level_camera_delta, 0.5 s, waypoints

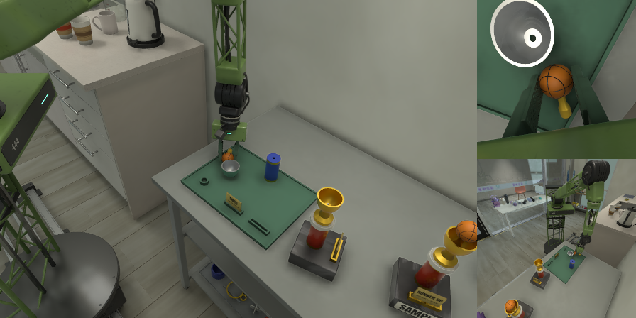R -8 747 806, -3 96 -26, -99 0 12, 39. Base. Camera 766, 3 67 74, 100 -4 0

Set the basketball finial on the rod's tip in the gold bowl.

R506304490462485493492 B500500500
